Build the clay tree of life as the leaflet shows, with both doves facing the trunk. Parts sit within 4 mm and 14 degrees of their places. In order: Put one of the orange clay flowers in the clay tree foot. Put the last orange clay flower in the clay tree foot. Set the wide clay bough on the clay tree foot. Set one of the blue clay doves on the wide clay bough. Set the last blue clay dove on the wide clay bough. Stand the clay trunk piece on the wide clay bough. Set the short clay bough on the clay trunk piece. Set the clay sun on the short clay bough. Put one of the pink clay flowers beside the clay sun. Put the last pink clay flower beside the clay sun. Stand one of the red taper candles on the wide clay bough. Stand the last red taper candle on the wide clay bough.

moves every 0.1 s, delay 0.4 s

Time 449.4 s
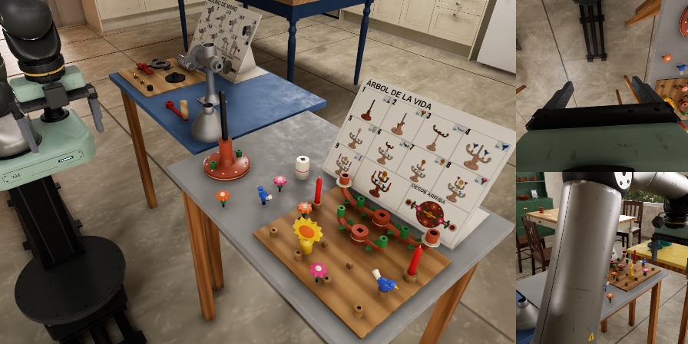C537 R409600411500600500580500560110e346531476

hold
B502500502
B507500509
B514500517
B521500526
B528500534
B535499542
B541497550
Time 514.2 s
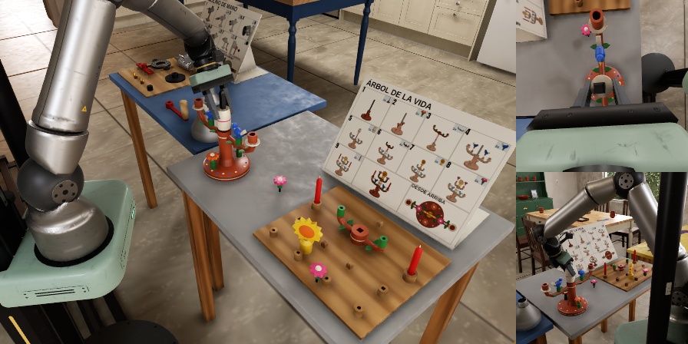C537 R476634493530588464423500436037e428537442

hold
hold
hold
hold
hold
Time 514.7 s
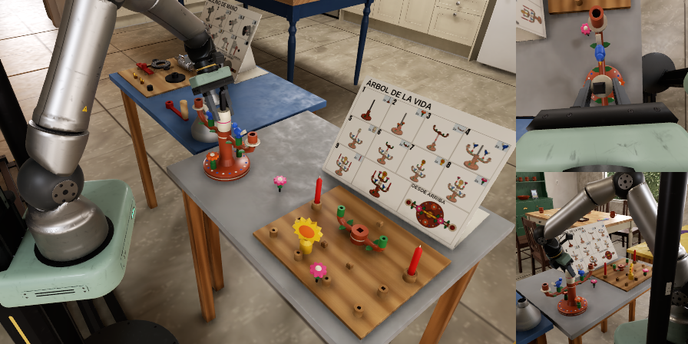C537 R475635493530588464423500436051e429537442

R500493500
R500487499
R500481499
R503478498
R511480491
R519486482501500501500
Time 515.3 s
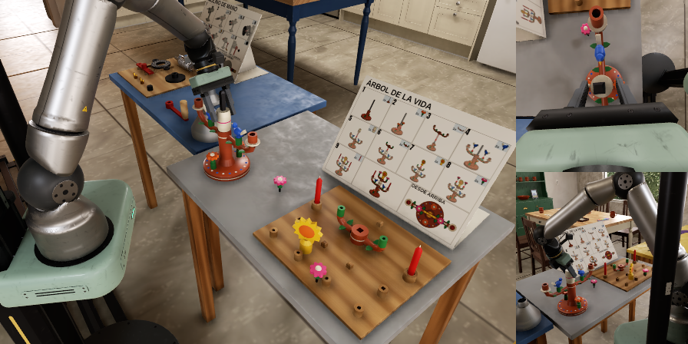C537 R475633493530588464423500436051e428536441

R528491474502500502500
R534494468503500503500
R537498466505501504500
R537501466505501504500
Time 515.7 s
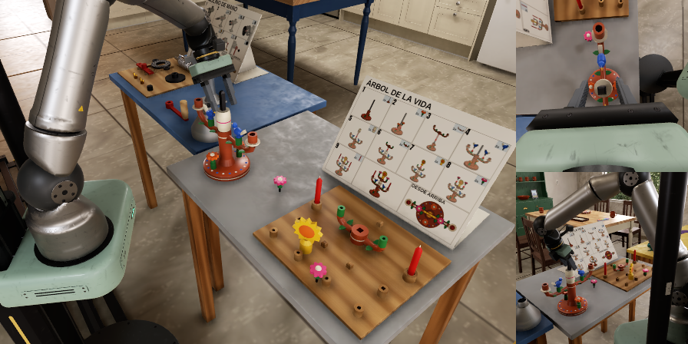C537 R478625492530588464423500436051e427534438

R537503466505500504500
R538504466505500504503
R537505466506501504500
R537506467506501504504e515504490
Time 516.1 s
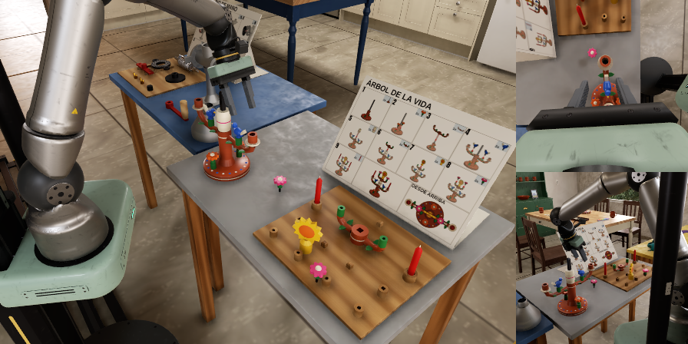C537 R494622476525592469422500437051e430532428

R537508466505500504500e517506491
R536509467505500504503
R536510467505501504500
R536512467506501504500
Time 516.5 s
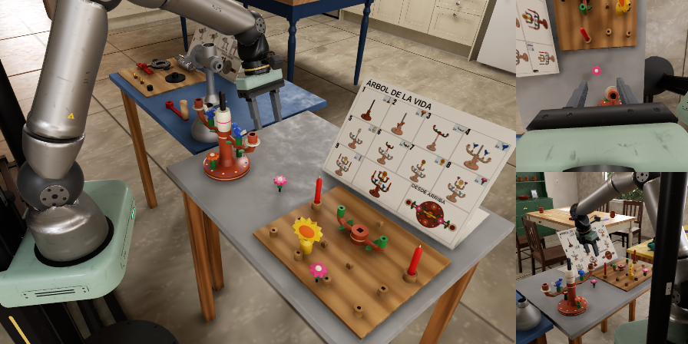C537 R508624463519595476422500438054e434532423

R536514467506501504500
R536514467505500504503
R535516468505500504500
R534519468505501504500
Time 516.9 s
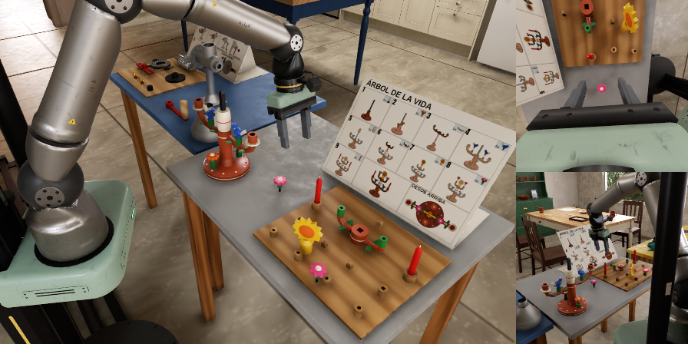C537 R526629447512598484421500438059e446537417

R534522469505501504500
R533525471505500503500
R529530473504500502500
R525533476503501501500
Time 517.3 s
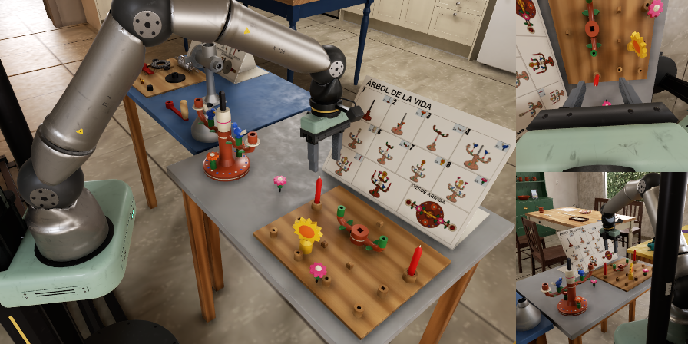C537 R542635432505600493421499439062e460546410

R518533484
R510531491
R504524496
R501516498
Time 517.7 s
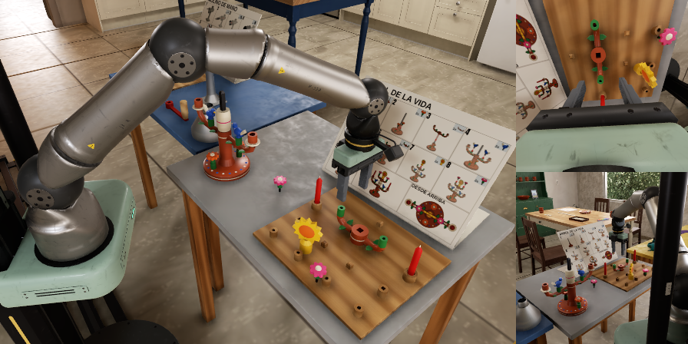C537 R554646421500600499421500439062e471556405

R500507500
R500503500
hold
R500500500
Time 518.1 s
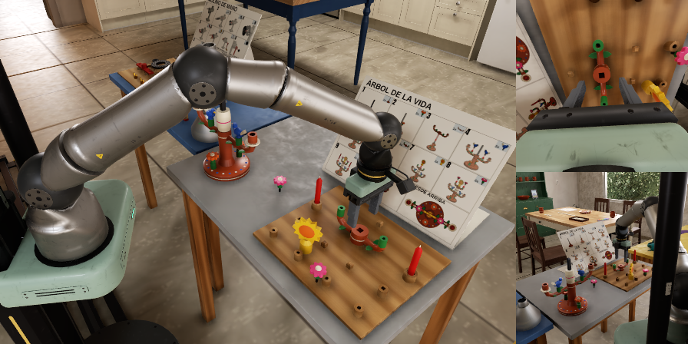C537 R560660416500600500420500440062e478566402

hold
hold
R500504500
R500509500
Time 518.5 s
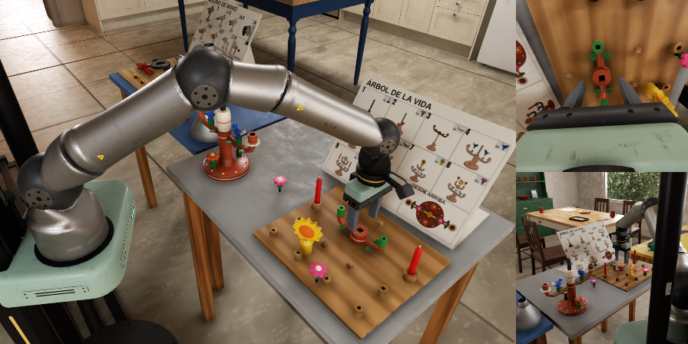C537 R560661416500600500420500440062e478566402

R500515500
R500519500500500500489
R500520500
R500518500500500500495
R500513500
R500508500
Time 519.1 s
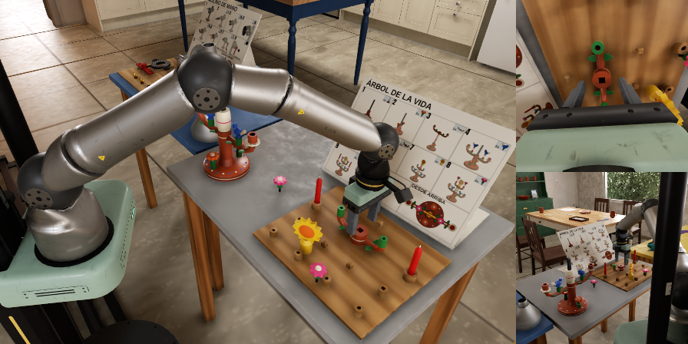C537 R560666416500600500420500440062e479568402

hold
hold
R500500500500500500482
hold
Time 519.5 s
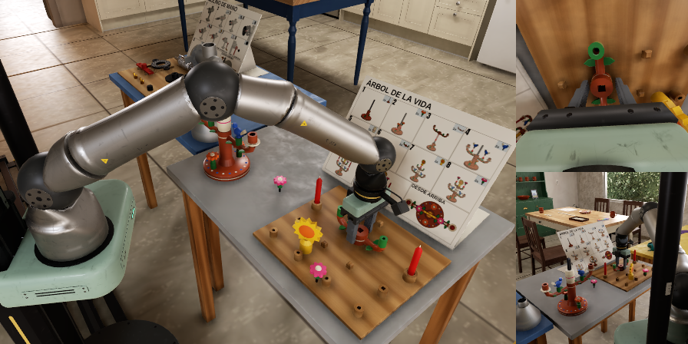C537 R560672416500600500420500440049e481571402

hold
hold
R500500500500500500492
hold
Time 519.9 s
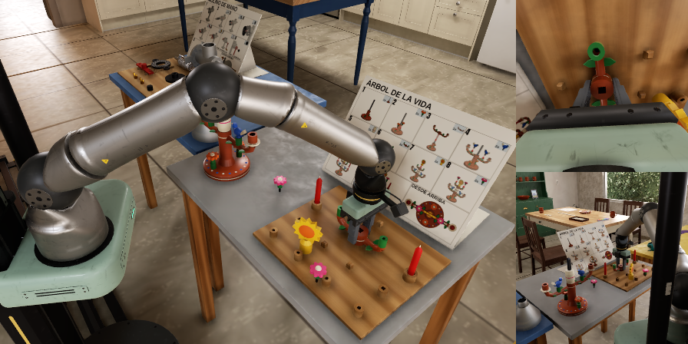C537 R560673416500600500420500440038e481571402

hold
R500494500
R500486500
R498474502
R495465505
R488460512
R480460519
R474462524500499500500
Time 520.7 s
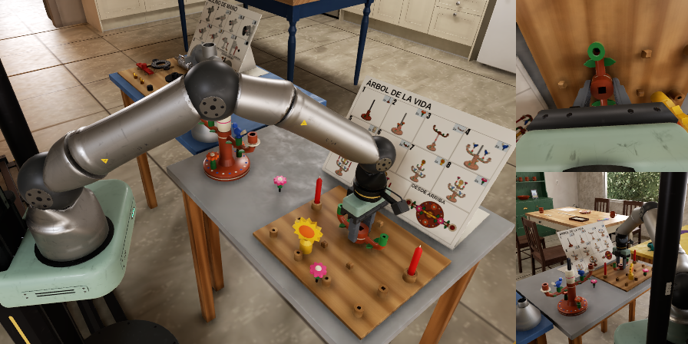C537 R559669416500600500420500440038e479568402

R472465526
R470468527500499501500
R469470529
R468471530
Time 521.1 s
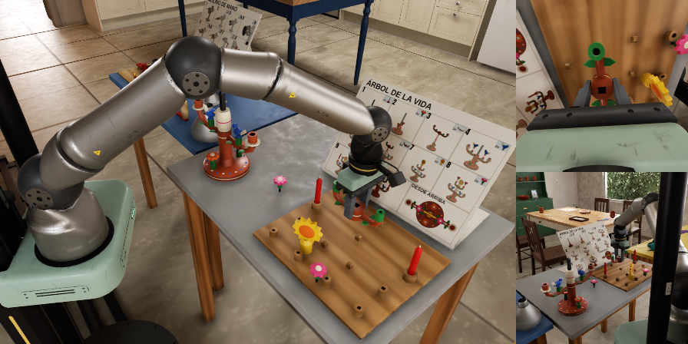C537 R554654421500600500420500440038e473559404

R468472530e472479513
R468473529
R467474531500499500500
R467476531
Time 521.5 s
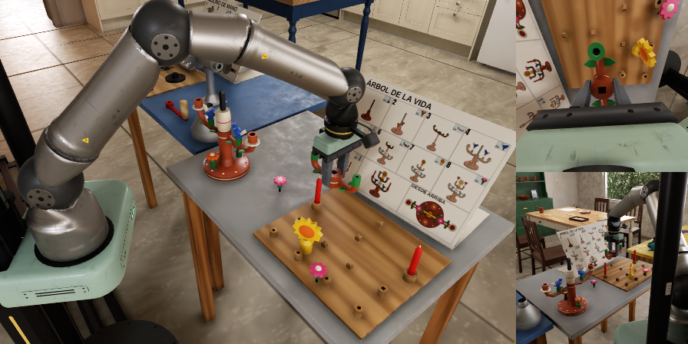C537 R541640433500600500421500439038e461547408

R466477531
R466477531500499501500
R466478531
R465479533
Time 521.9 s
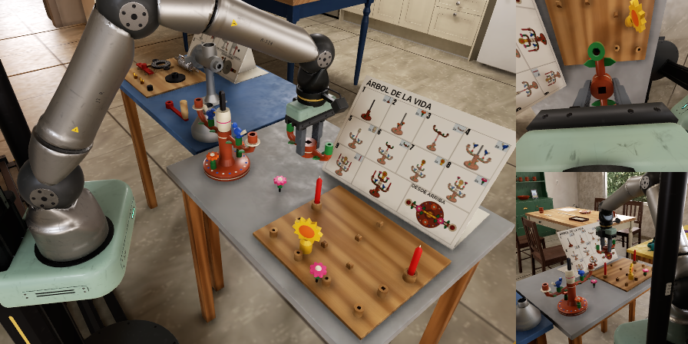C537 R527628446501600500421501438038e448538413

R465479533
R465481532500499500500
R464483532
R464484533
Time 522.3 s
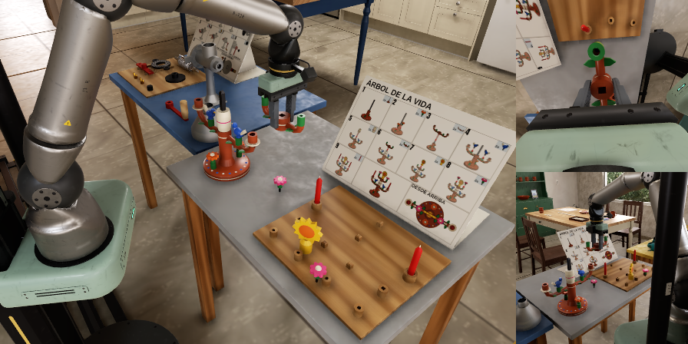C537 R512618460500600500422500437038e438532415

R464485534
R465489533
R466493531
R473500525
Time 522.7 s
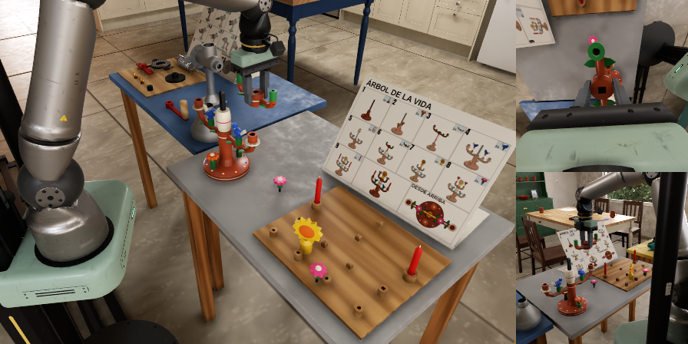C537 R494609476500600500422500437038e427529418

R480507518
R490512510
R496513504
R499509501
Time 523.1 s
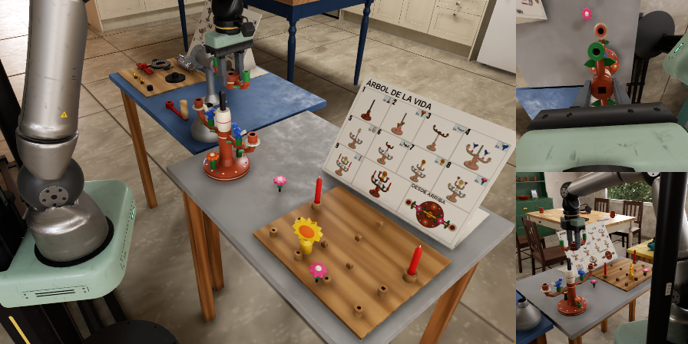C537 R479605491500600500422500437038e424528421

R500504500
hold
hold
hold
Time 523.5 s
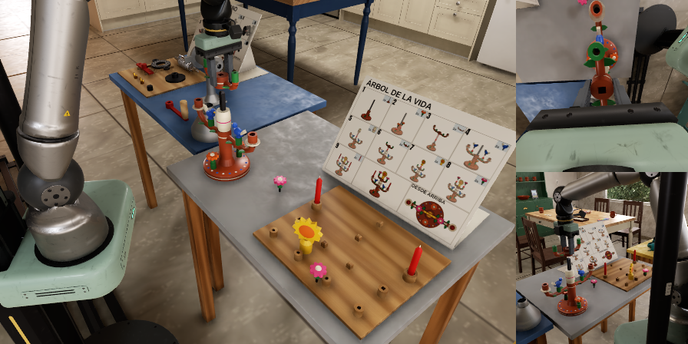C537 R475610494500600500422500437038e424529422

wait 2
R500502499
R500505499
R500506500
R500506500
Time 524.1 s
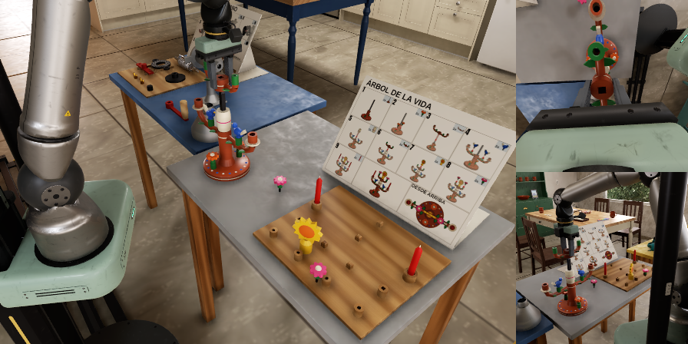C537 R475610494500600500422500437038e425529422

R500506500
R500508500
R500512500
R500516500
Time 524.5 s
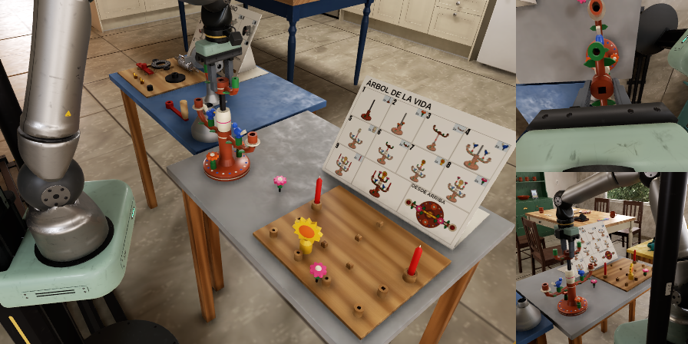C537 R475612494500600500423500437038e425529423

R500519500
R500519500
R500515500
R500510499
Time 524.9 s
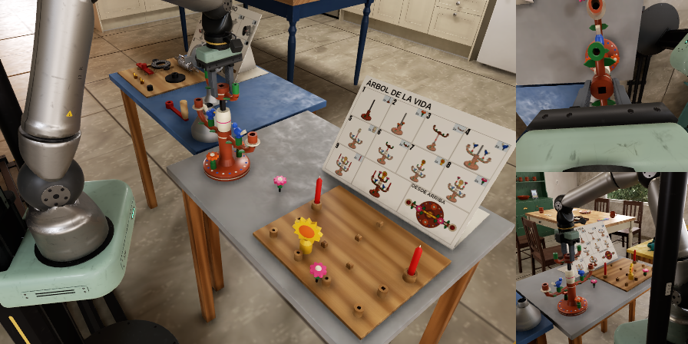C537 R475617494500600500423500437038e426529423

R500506500
R500504500
hold
hold
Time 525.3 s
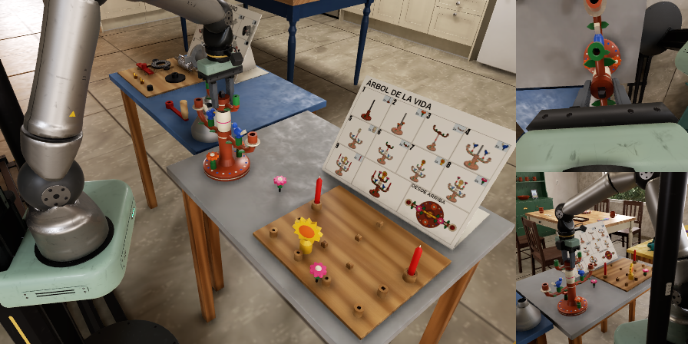C537 R475625494500600500422500437038e428531425

R500500500500499500513
hold
R500500500500500500500
hold
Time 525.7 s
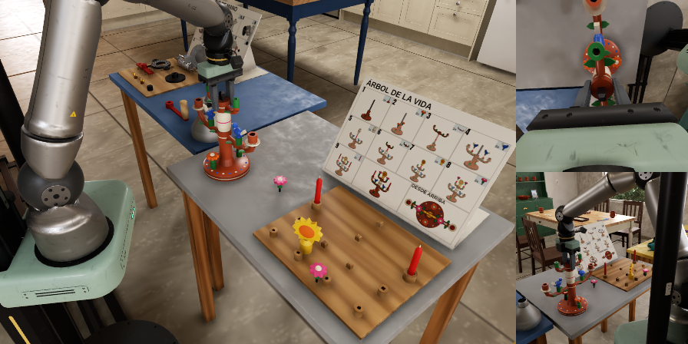C537 R475626494500600500422500437038e429531425

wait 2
R500494500
R500485500
R500474499
R501466498
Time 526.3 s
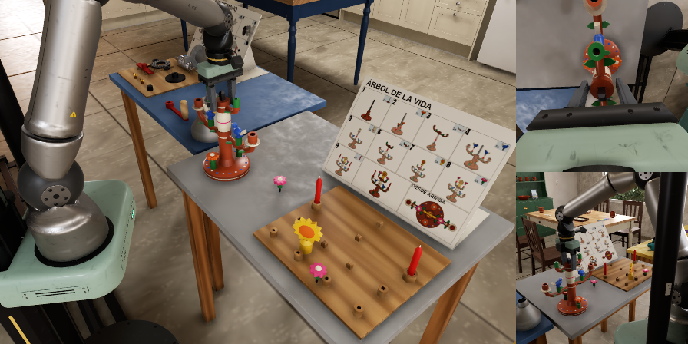C537 R475626494500600500423500436051e429531425

R506468490
R512474480499498499500
R520484467498496498500
R526492458497495498500
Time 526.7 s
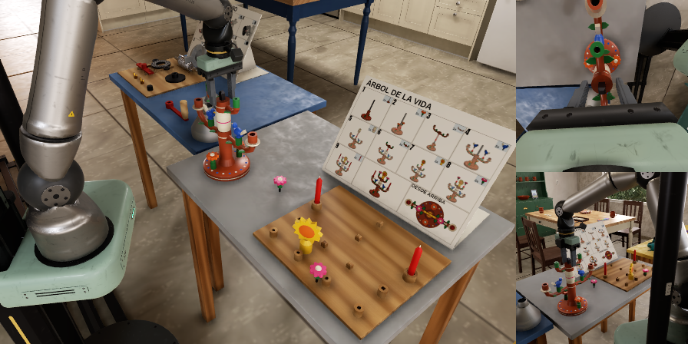C537 R475618494500600500423500436051e426529423

R529501454496494498500
R528506454496493497497
R528510453497493496500
R528511453497493496497
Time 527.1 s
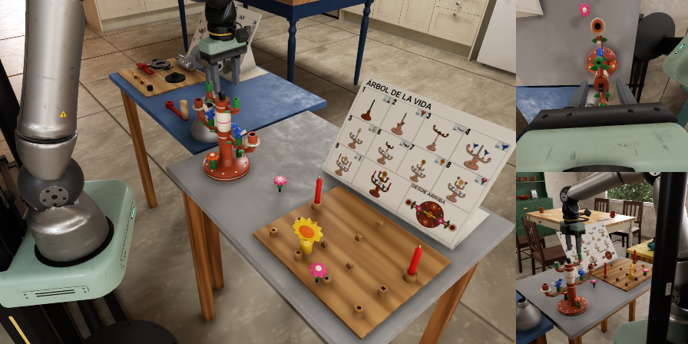C537 R480608485502600499425501434051e423527419

R528514454496493496500
R528516456496493496497
R528517456497493496500
R528518456497493496500
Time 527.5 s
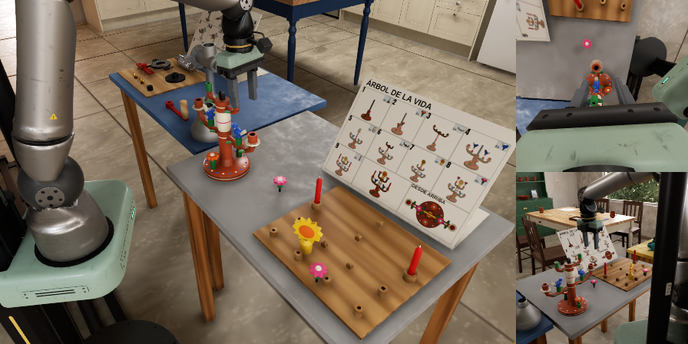C537 R493610465506600494432500427048e421526414

R526520456497494496500
R526522457497494496500
R526524458498493496500
R526525459498493495497
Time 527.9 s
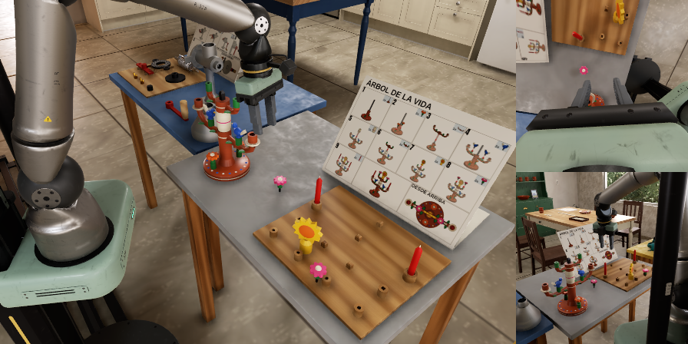C537 R507618442514599490441500419042e424527409

R525527460498495496500
R522530464498496497500
R517531472
R511528481
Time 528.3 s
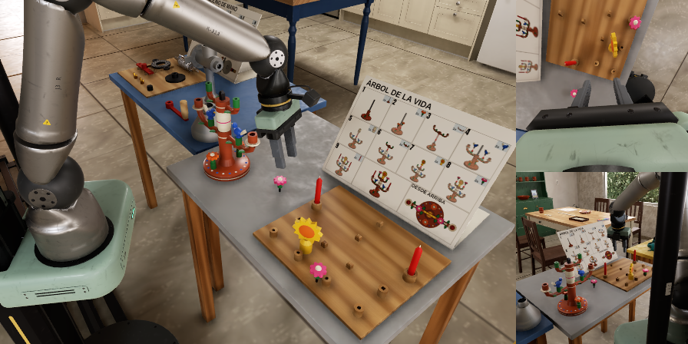C537 R518628424520597488450500413042e431529406

R507522491
R502516497
R500509500
hold
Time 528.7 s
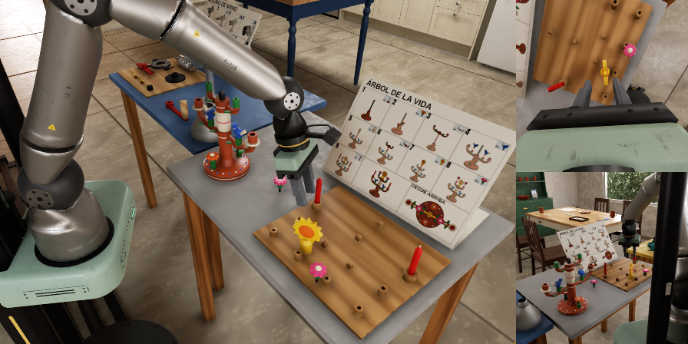C537 R526640410524596487454500411039e439532404

hold
hold
hold
R500503500
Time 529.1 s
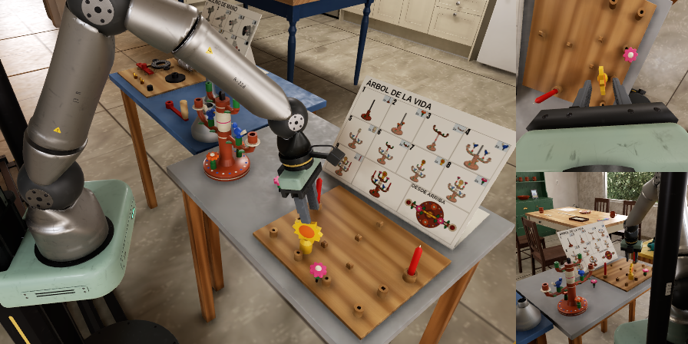C537 R528647408524596487454500411039e444535403

R499507500
R499513500
R500518500500500500497
R500521500
R500521500500500500491
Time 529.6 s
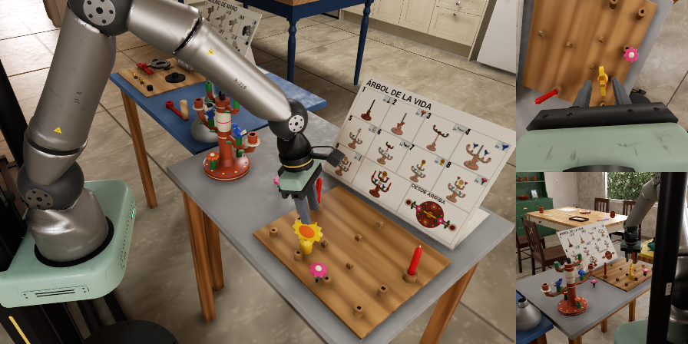C537 R528649408524596487454500411039e445535403

R500519500
R500516500
R500511500e506504506
R500506500
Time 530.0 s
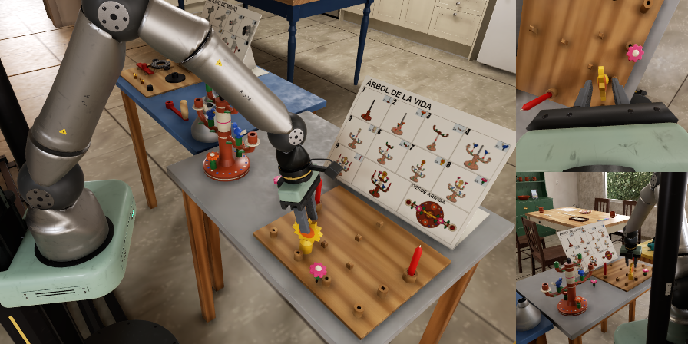C537 R528656408524596487454500411027e448537404

hold
R500501500
hold
R500500500500500500483
